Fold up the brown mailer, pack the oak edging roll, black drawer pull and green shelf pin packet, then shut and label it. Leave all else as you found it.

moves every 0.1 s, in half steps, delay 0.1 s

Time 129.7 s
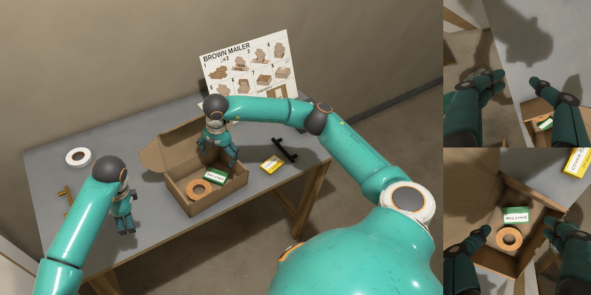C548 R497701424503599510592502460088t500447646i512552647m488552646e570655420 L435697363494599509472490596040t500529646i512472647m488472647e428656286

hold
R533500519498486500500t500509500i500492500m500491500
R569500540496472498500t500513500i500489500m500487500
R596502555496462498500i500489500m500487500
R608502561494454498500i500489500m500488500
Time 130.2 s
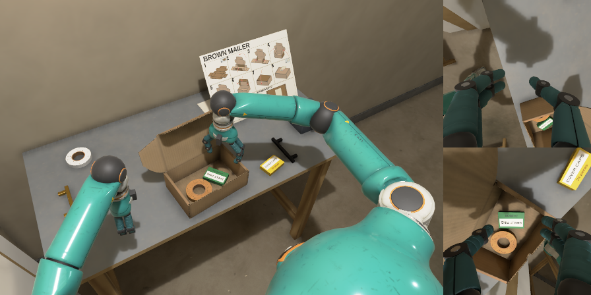C548 R507701429502600509596500474071t500456646i512544647m488543646e583656425 L435697363494599509472490596040t500529646i512472647m488472647e428656286

R614500565494452496500t500503500i500488500m500488500
R614500565494452496500t500503500i500488500m500489500
R614502565494450498500t500511500i500495500m500495500
R614502565494450498500t500511500i500495500m500496500
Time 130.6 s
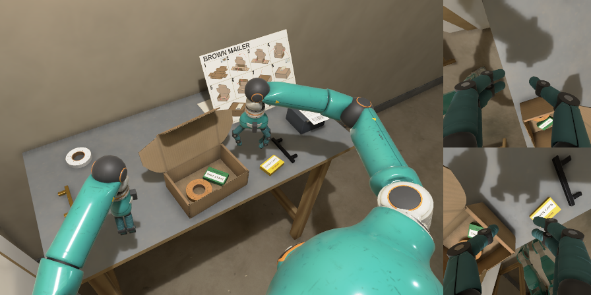C548 R532701444501600505599499510053t500461646i512531647m488530646e607655427 L435697363494599509472490596040t500529646i512472647m488472647e428656286

R610508565494452498500t500504499i500496499m500497499
R602518559494456498500t500503500i500497500m500498500
R575534544496468500500t500504499i500497499m500498500
R545544527498480500500t500509499i500495499m500495500
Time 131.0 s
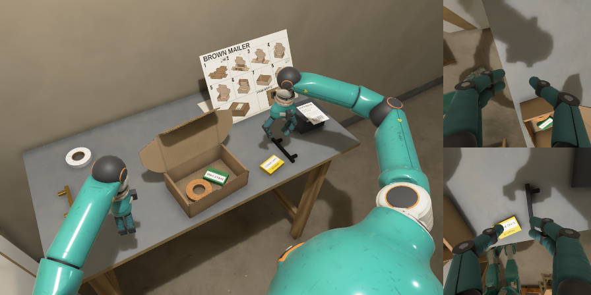C548 R555704457500600501590500543041t500469645i512528647m488527646e624654425 L435697363494599509472490596040t500529646i512472647m488472647e428656286

R520544513500490498500t500501500i500499500m500499500
R506536504i500501501m500502501
R500522498t500497501
Ri500502500m500502500
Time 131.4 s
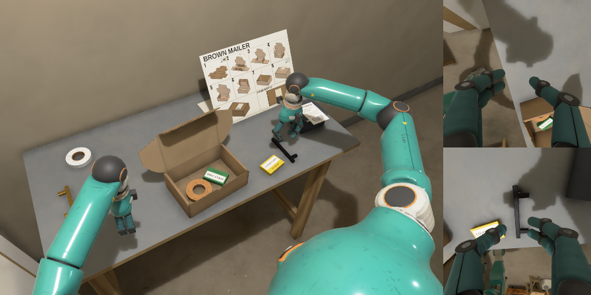C548 R559713459500600500587500549037t500472645i512526647m488526647e626657425 L435697363494599509472490596040t500529646i512472647m488472647e428656286

hold
hold
R498524500t500505500i500495500m500495500
R498550498i500495500
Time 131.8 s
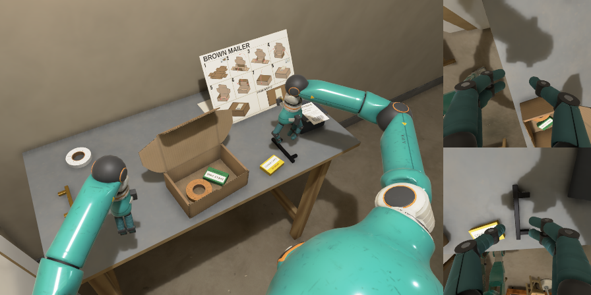C548 R559715459500600500587500549037t500472646i512527647m488526646e625658425 L435697363494599509472490596040t500529646i512472647m488472647e428656286

R500560498t500505500i500495500
R502556500t500505500i500495500m500495500
R500544500t500505500i500495500m500495500
R500528500t500505500i500495500m500495500
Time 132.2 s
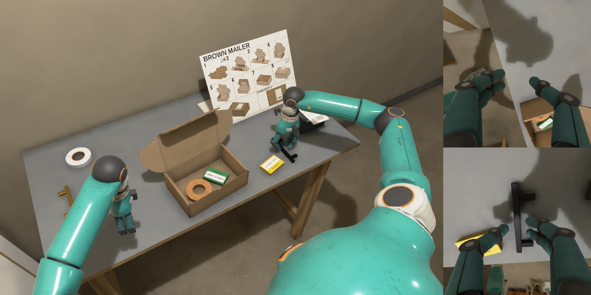C548 R559727459501600500587499549024t500479646i512520647m488520647e625663424 L435697363494599509472490596040t500529646i512472647m488472647e428656286

R500512500t500505500i500495500m500495500
R500504500t500505500i500495500m500495500
R502504500500500500500t500505500i500495500m500495500
Rt500505500i500495500m500495500
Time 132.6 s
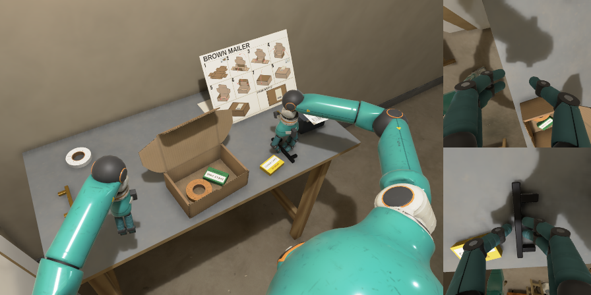C548 R558728459500600500587500549014t500484646i512515647m488515647e625663424 L435697363494599509472490596040t500529646i512472647m488472647e428656286

Rt500505500i500495500m500495500
Rt500505500i500495500m500495500
Rt500503499i500498499m500498499
Rt500508496i500495497m500495497
R502504502t500513494i500491496m500491496
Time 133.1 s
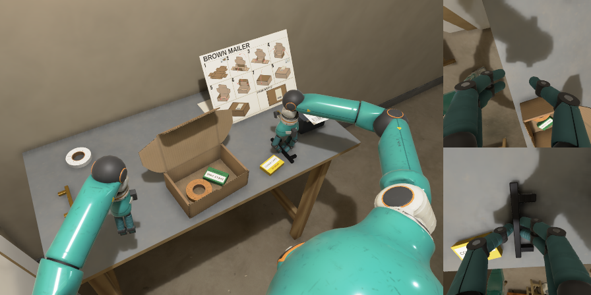C548 R559728459500600500587500549009t500486646i512512647m488512647e625663424 L435697363494599509472490596040t500529646i512472647m488472647e428656286

R502498502t500514494i500491496m500490496
R502480500i500490496
R500458500
R500430500t500512495
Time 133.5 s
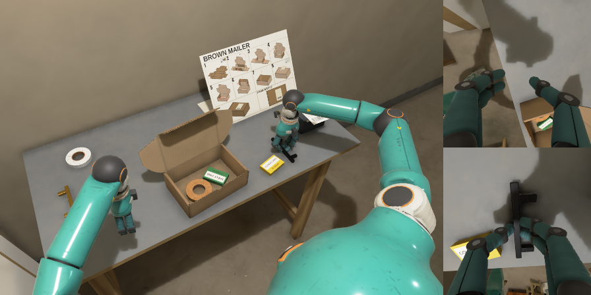C548 R559726459500600500587500549007t500487645i512512646m488512646e626662424 L435697363494599509472490596040t500529646i512472647m488472647e428656286

R500414500
R500420500
R500438500
R500468500
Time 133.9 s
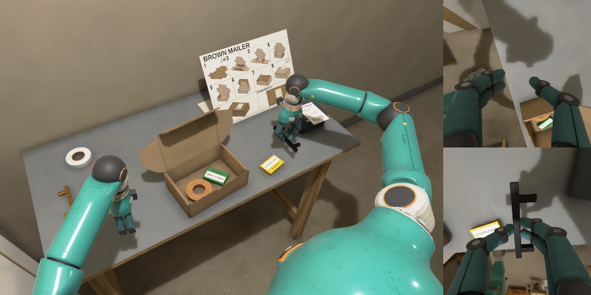C548 R559709459500600501587500549007t500487645i512512646m488512646e626655425 L435697363494599509472490596040t500529646i512472647m488472647e428656286

R500490500
hold
hold
R469490481500518500500
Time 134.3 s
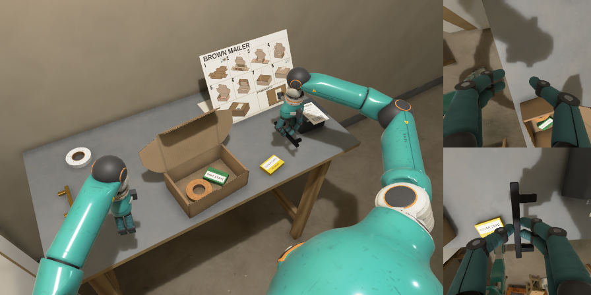C548 R559706459500600500587500549007t500487645i512512646m488512646e625655425 L435697363494599509472490596040t500529646i512472647m488472647e428656286

R437478462502538502500
R410476449502550502500e440496512
R400480441502558502500e424498512
R394488439502562504500e420504508
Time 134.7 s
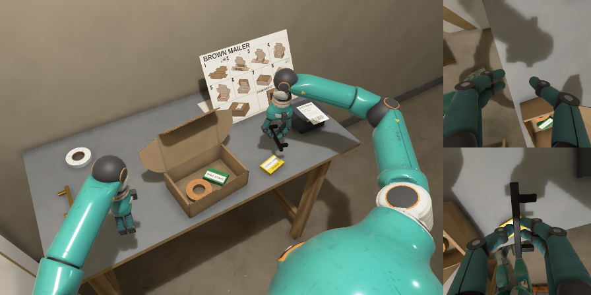C548 R541702448499600502599500515007t500487645i512512646m488512646e613654427 L435697363494599509472490596040t500529646i512472647m488472647e428655286

R394498439500562504500
R392500437500562504500
R392500435502562504500
R392498437502562506500
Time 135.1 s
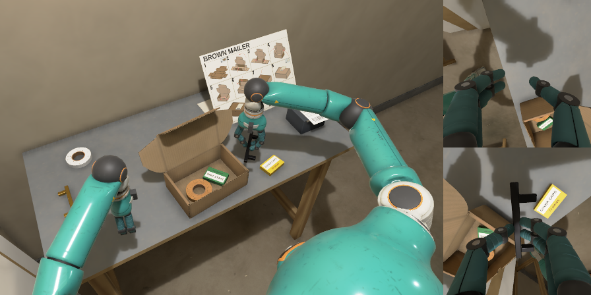C548 R520701436498600503597502474007t500487645i512512646m488512646e598656427 L435697363494599509472490596040t500529646i512472647m488472647e428655286

R392500437500562506500
R394502439500562506500
R398504441500558506500
R421522454500546504500
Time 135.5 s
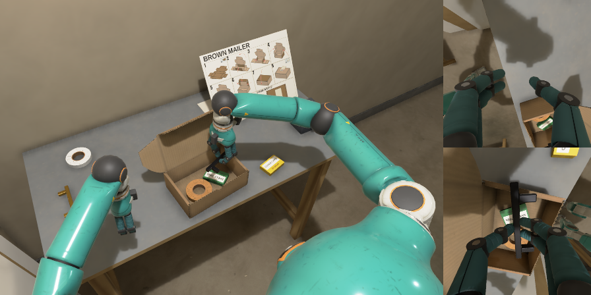C548 R494702421497600505571506430007t500487645i512512646m488512646e570657420 L435697363494599509472490596040t500529646i512472647m488472647e428655286

R445542468500532504500
R474562485500516504500
R492574496500506502500
R500568500
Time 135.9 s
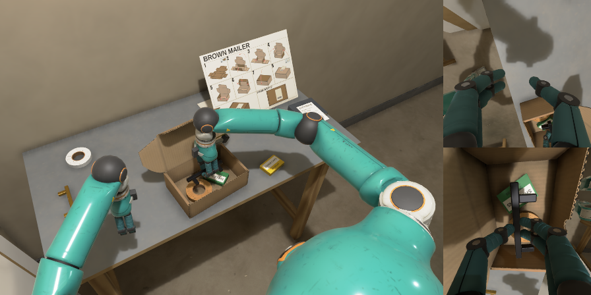C548 R487712417496600505559507420007t500487645i512512646m488512646e564661417 L435697363494599509472490596040t500529646i512472647m488472647e428655286

R500554500
R500538500
R500524500
R500510500
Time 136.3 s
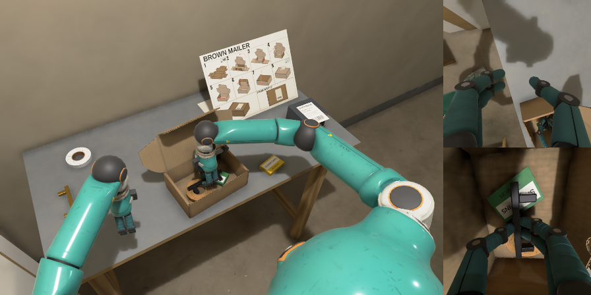C548 R486723417496600505559507420007t500487645i512511646m488511646e564668416 L435697363494599509472490596040t500529646i512472647m488472647e428655286

R502506500
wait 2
R500504500t500509496i500493497m500493497 Lt500499500i500501500m500501500
R500502500t500503499i500498499m500498499 L500498502t500495499i500504499m500504499
R500500500t500499500i500501500m500501500 L504492508502494498500t500497500i500503500m500503500
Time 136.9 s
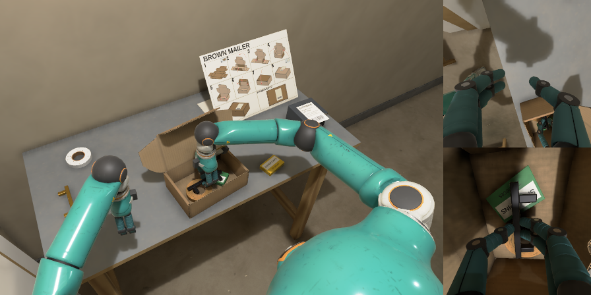C548 R487723417496600505559507420007t500487645i512511646m488511646e564668416 L435697363494599509472490596039t500529646i512472647m488472647e428655286

R502496500t500498500i500502500m500502500 L508480516506488492500t500495499i500504499m500504499
R502494500t500497500i500503500m500504500 L519458533514476484500t500500501i500501500m500501500
R500490500t500496500i500504500m500504500 L528438551521464477500t500501500
R500478500t500490499i500511500m500511500 L536424559523458471500m500499500
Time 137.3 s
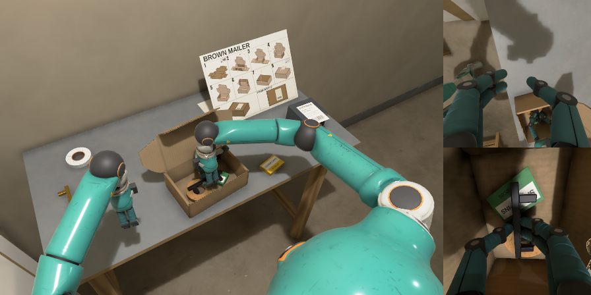C548 R487722416496600505559507420013t500484646i512514646m488514646e564667416 L438691369501599516458486590032t500525645i512476646m488476646e428654290

R500462500t500491500m500510501 L536422563521456467500
R502438498 L526432565517460467500
R508418500502500500500 L512444570515468472500
R526414507i500502500 L488468574509480482500
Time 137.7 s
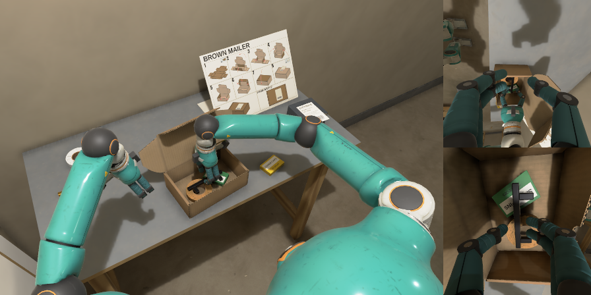C548 R487712416496600506559507420032t500475646i512524646m488524647e564661417 L445675383516593533430488570034t500526645i512475646m488475646e430652298

R547422517502500502500 L468490579504490492500
R573434534504500502500 L457502583
R593444543504500504500 L452504580502500502500
R600450549502502508500 L460506561
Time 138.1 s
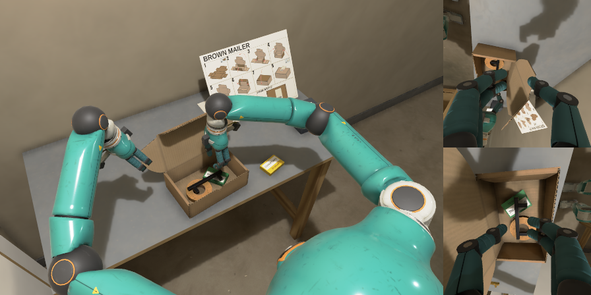C548 R499695422494599509559511420033t500474646i512525646m488524647e579654424 L438672401521591537424491565034t500526645i512475646m488475646e436650314

R596446551498506512500 L471504543
R586438555487512522500 L483502523
R572432562477516535500 L492500508
R556436564475518537500 L498500502
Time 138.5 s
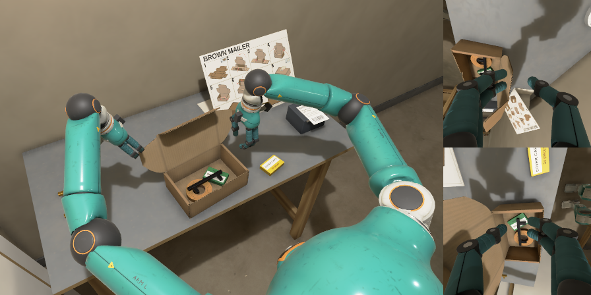C548 R517684432483598506553514417033t500474646i512525646m488524647e598651427 L433673409520591537425490565034t500526645i512475646m488475646e440648321

R536446567475516533500
R498468570483510523500
R462490573492506510500
R442502572
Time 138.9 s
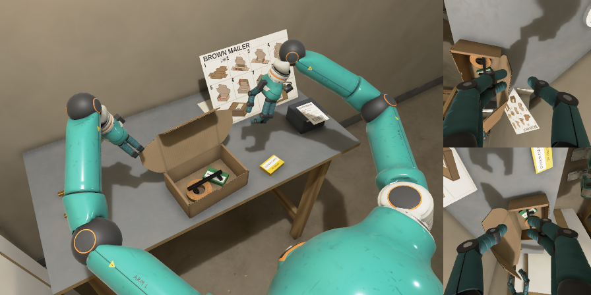C548 R523672449459591492540510409033t500474646i512525646m488524647e607651427 L433673409520591537425490565034t500526645i512475646m488475646e440648321

R438506572
R448506560502500500500
R461504543
R479502523
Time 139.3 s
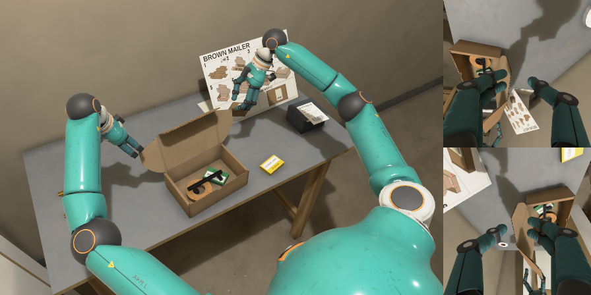C548 R511674463459591491540509409033t500474646i512525646m488524647e590648426 L433673409520591537425490565034t500526645i512475646m488475646e440648321

hold
hold
hold
hold
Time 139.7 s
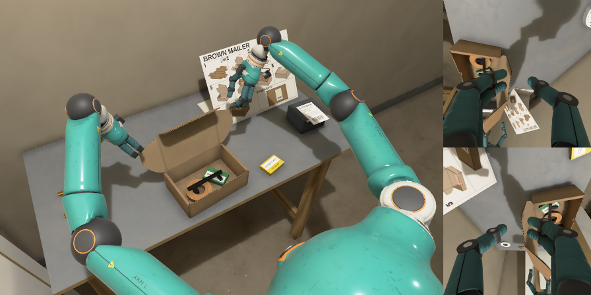C548 R510674464459591492540510409033t500474646i512525646m488524647e589648426 L433673409520591537425490565034t500526645i512475646m488475646e440648321

hold
R496516494t500505500i500496500m500495500 L508516502t500495500i500505500m500504500
R492532488 L516530506
R488542484t500505500i500496500m500494500 L518542507m500504500
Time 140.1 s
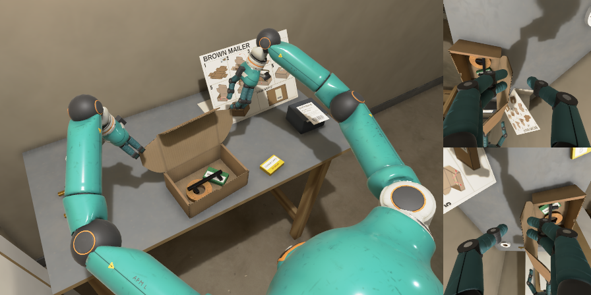C548 R509677463459591492540510409027t500478646i512523646m488521647e590650426 L434676409520591537425490565028t500523645i512479646m488477646e440650320

R485544480t500505500i500496500m500494500 L522546507t500495500i500505500m500504500
R489538482t500505500i500496500m500494500 L520540505i500504500m500504500
R494526488t500505500i500496500m500494500 L514526502t500495500i500505500m500504500
R498514492t500505500i500496500m500494500 L508514500500498500500t500495500i500505500m500504500
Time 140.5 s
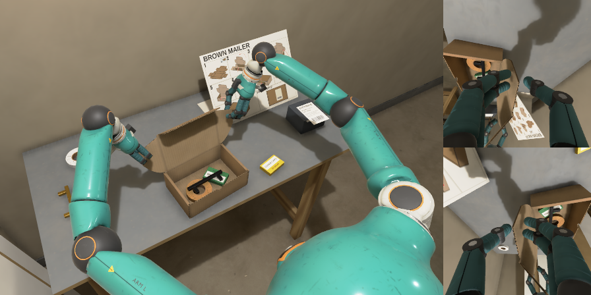C548 R506684460459591493539510409017t500483646i512519646m488516647e591654427 L438684411519591537425490565020t500519645i512483646m488481646e439654320

R500506496498502500500t500505500i500496500m500494500 L504504500498498500500t500496500i500505500m500504500
Rt500505500i500496500m500494500 Lt500496500i500505500m500504500
R500498498500502498500t500505500i500496500m500494500 L502500500500498498500t500496500i500505500m500504500
Rt500503500i500496501m500494500 L502500498t500496500i500505500m500504500
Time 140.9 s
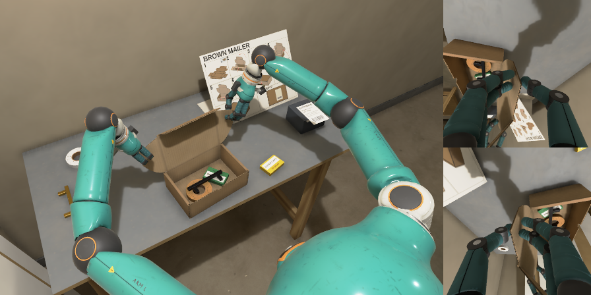C548 R506686459459591493538510408006t500488646i512514646m488509647e592655427 L439685411519591537424490564008t500513645i512489647m488486646e439655319

R500500498t500500499i500496500m500499499 L500498498498498500500t500496500i500505500m500504500
R500500498498502500500t500500499i500495500 L500500498t500496500i500505500m500504500
R502500498i500494500 L502500498t500501500i500501500m500504500
R502500498498502498500i500495500 L502500498498498498500t500498499i500502499m500501500
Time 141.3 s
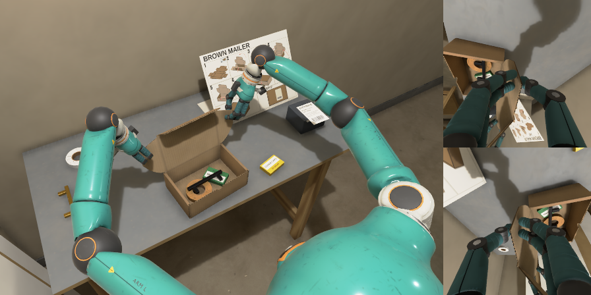C548 R506686458460591492537509408004t500488646i512509647m488509647e592655427 L439685410519591536423491563003t500511646i512492647m488490647e439655319

R502500496498504498500t500502499i500499499m500498499 L502500498498496498500t500494498i500504498m500502499
R504498490496508496500t500505498i500498498m500496498 L508498494496492498500t500490496i500506497m500504498
R507496482494514492500t500508497i500496498m500493498 L516498488490486496500t500490496i500507497m500506497
R511496470488524488500t500509496i500495498m500492497 L525496481486476490500m500507497
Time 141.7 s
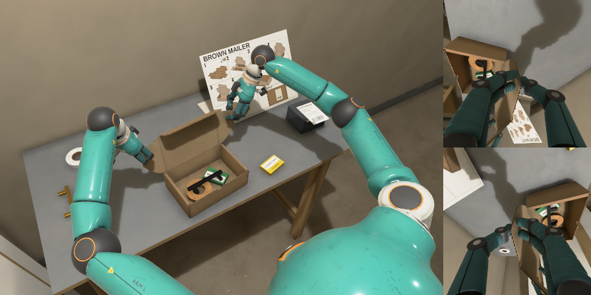C548 R508685456463592492532505405001t500489645i512506646m488508646e592655427 L441684408518592533419495558000t500509645i512493646m488490646e439655319

R511496460484532488500 L535496477484468486500
R507496452482538493500t500509496 L543498479488462484500
R500498450480540497500 L549500482491460482500
R496500450482540503500t500508497m500496498 L550500488495460482500
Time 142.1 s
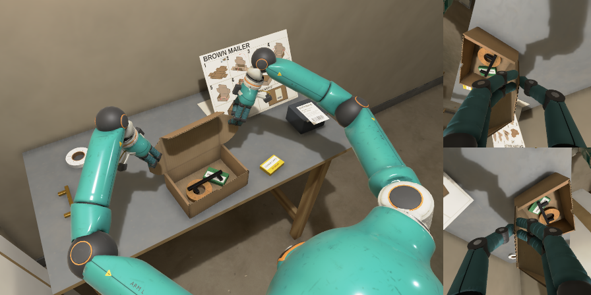C548 R510685447466594490504491401000t500490645i512506646m488505645e596655427 L448684403520593530406509533000t500509645i512493646m488493645e437655316

R491504452482540507500i500494497m500497499 L548504495499460482500i500507497m500502499
R487506458482540509500 L546506503503460480500
R481506463482540511500i500490496m500499500 L542506509505460480500i500510496m500501500
R475506469482538515500 L538506515507462480500
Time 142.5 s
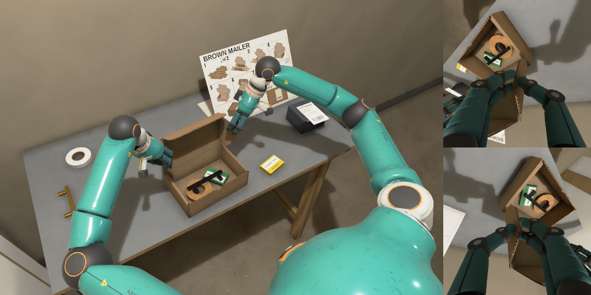C548 R508685439458590491474478406000t500490645i512510647m488503645e601657427 L458684403521590538402522503000t500508645i512490648m488494645e435658312

R473508473484536516500i500490496m500501500 L535508517509464480500i500513495
R481512471493526518500 L530512511516472488500e493532480
R489520468505516522500 L526520501522484497500
R503524468517506521500t500507498i500487494m500499500 L524522485526494507500t500493497i500515493
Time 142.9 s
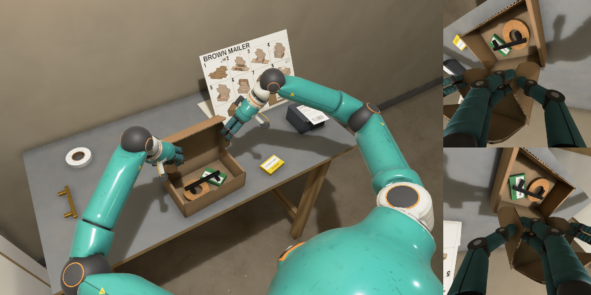C548 R504687433444583498458470415000t500491644i512511648m488505646e608662427 L464686405519583552406531486000t500508645i512493647m488493646e434664308

R515526470525498521500t500506498i500485492 L523526475529500517500t500493497i500508497m500504498
R521530471529494519500i500486493 L521528471527504521500
R521534473528492515500i500488494 L517532471525508523500
R521536475530490513500i500487494 L515536472523508525500
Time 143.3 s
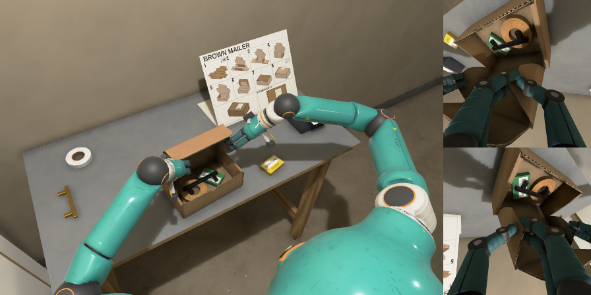C548 R509692428433573513463483409000t500491644i512510647m488505646e621666425 L467692399508573567402518492000t500507644i512498645m488492646e431669296

R521538477530490511500 L513536472521508527500
R519540479532490509500t500505498i500486493 L509538476521508527500
R519542483532492507500i500488494 L507538478519508525500t500493497m500505498
R518536487526492505500 L505532482515506522500
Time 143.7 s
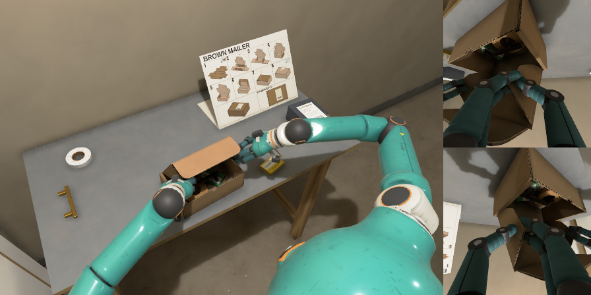C548 R512699425427563526469503405000t500491644i512512648m488505646e629671422 L469700394498563578400498499000t500506644i512498645m488492646e430676288

R516530492518494503500 L502524490511504518500t500495498i500502499m500504498
R510520496510496502500e512506494 L500512496504502510500t500498499i500500499m500502499
R504512500504498498500t500503500m500499500e504496500 L500504500t500497499i500501499m500503499
Li500502499m500504498
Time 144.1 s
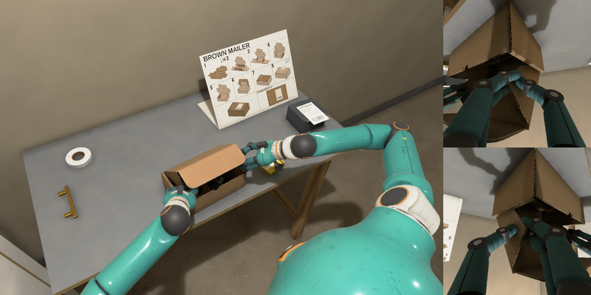C548 R514702424424558530471511405000t500491644i512513648m488505646e632673421 L470703392494559581401489500000t500506644i512497645m488492646e431679285

L500500500500500500500m500504499
Li500502500m500503499
L498500500500502500500t500499500i500501500m500501500e496488496
L494498498498504502500t500501500i500499500m500499500e494484492
L492498496498504502500t500502500i500497500m500498500e496486490
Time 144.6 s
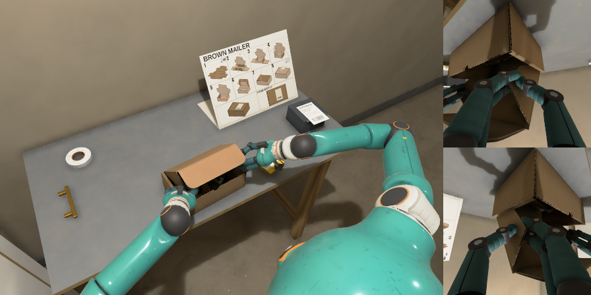C548 R514702424424558530470511405001t500491644i512513648m488505646e632673421 L469703392495559581401489501000t500506645i512497645m488491646e430677284

L492496494500506502500t500504500i500496500m500497500
L492494494498506502500t500505500i500495500m500496500
R502508500 L494494492498506502500t500513501i500482501m500487500
L500490486t500520501i500471500m500478499
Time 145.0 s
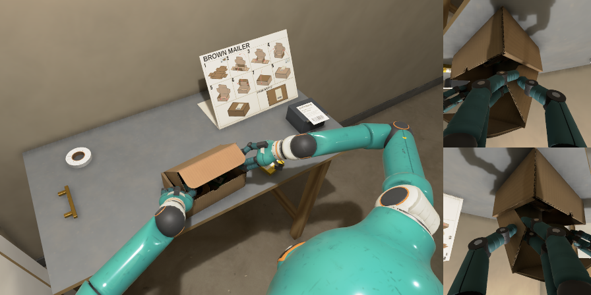C548 R514702424424558530470511405001t500491644i512513648m488505646e632673421 L468702391497560580401487506004t500511645i512493645m488486647e429674282

R502508500 L503486478500504502500t500526501i500461499m500469498
L501482468t500524500i500462497m500473498
Rm500501500 L491480460i500480499m500488500
L467480453i500497501m500498501
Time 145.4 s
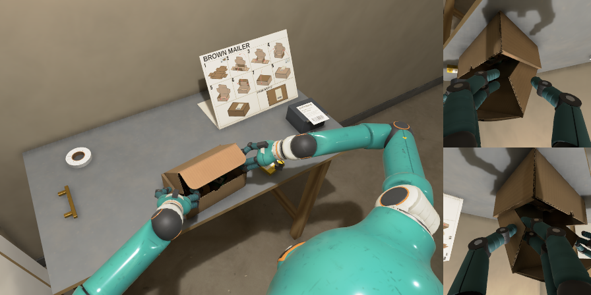C548 R514702424424558530470511405001t500491644i512513648m488505646e632673421 L468699386498560580401486508061t500536646i512458645m488458646e428671277

L446482450496502500500i500506502m500503501
Rm500495497 L445480458488510500500e504420432
L453478471482520503500t500501500i500504501e507424460
L474474489472530505500
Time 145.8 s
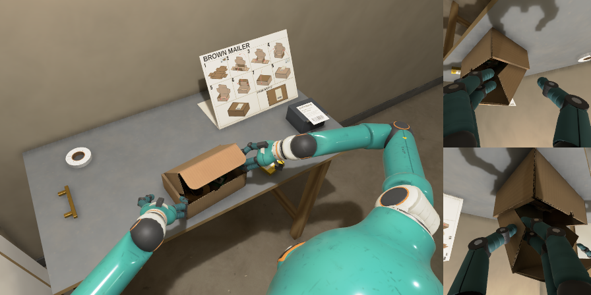C548 R514702424424558530470511405000t500491644i512513648m488505645e632673421 L458694375501565576402486514070t500543645i512456646m488457647e429654261

L492474502464540505500
L506474510460550503500
L510472512456560501500
L514470514456564497500
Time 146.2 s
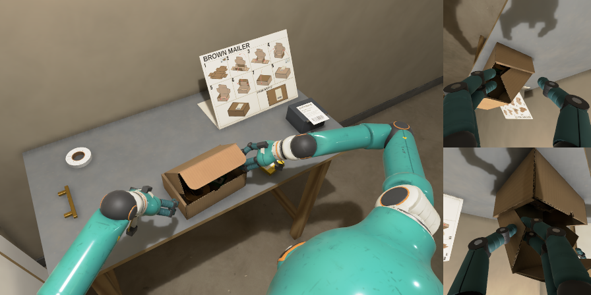C548 R514702424425558530470511405000t500491644i512513648m488504645e632673421 L456689374521583552413491548070t500544645i512457646m488457647e427652276

L517468519458564495500
L527468533466552495500
L546462553478534497500
L560464570490518498500
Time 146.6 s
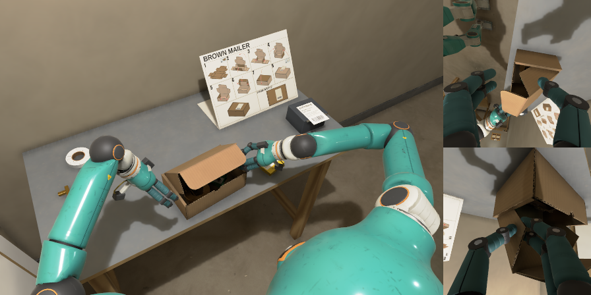C548 R514702424425558530470511405000t500491644i512513648m488504645e632672421 L462681379539591515441513579070t500544645i512457646m488457647e432651304

Rm500497499 L569472584
L575488586
L576508580
L564526564
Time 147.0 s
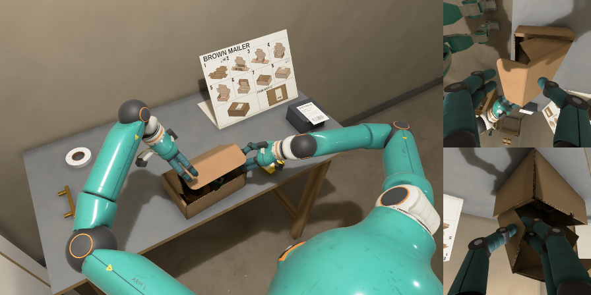C548 R514702424425558530470511405000t500491644i512513648m488505645e632673421 L478677397541591510445516582070t500544645i512457646m488457647e443649325

L537538541
L517540521
L504534508
L498522502
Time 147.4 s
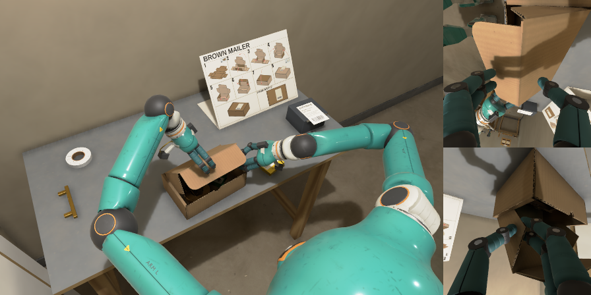C548 R514702424425558530470511405000t500491644i512513648m488505646e632673421 L485683405541591510445516582070t500544645i512457646m488457647e446652329

L498510500
hold
hold
R500502500t500502499i500489495m500498499
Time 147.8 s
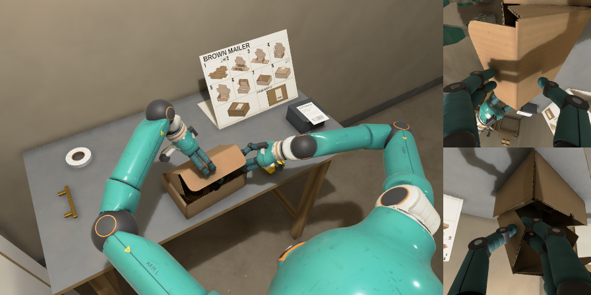C548 R514703424424558530471511405000t500491644i512513648m488505646e632673421 L485686405541591510445516582071t500544645i512456646m488457647e446653329

R500502496500500496500t500501500i500496499m500499500
R500500494t500499500i500501500m500501500 Li500502501
R502498490500500496500t500498500i500502500m500502500
R500494488502500496500t500497500i500503499m500504500 Li500504500
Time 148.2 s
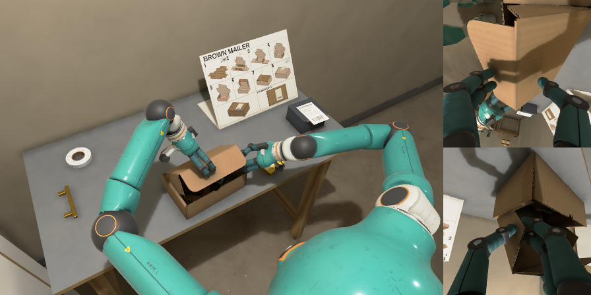C548 R515703423425559531470512405003t500490644i512515649m488505646e632673421 L485686405541591510445516582071t500544645i512455647m488457647e446653329

R500492488502498496500t500496500i500504499m500505500 Li500505500
R506486484t500486500i500510498m500518500
R515482480502500498500t500476500i500516498m500527500 L500504502i500506500
R529478483t500473501i500521499m500536499 Li500507500
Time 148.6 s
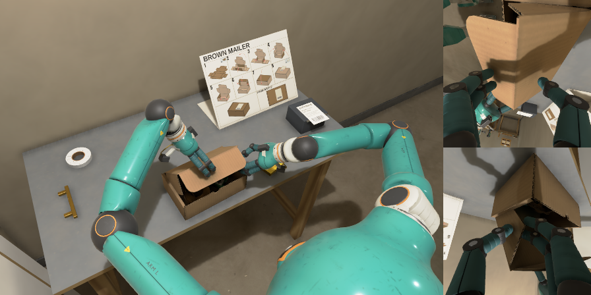C548 R517701419426560531471514405028t500476645i512524647m488519646e632671421 L485686405541591510445516582071t500544645i512454647m488457647e446653329

R544476495t500479501i500519500m500536498 Li500507500
R559478518m500519499 Li500506500
R565484538500498496500m500503501e579416466
R556490548506488486500t500499500m500494502
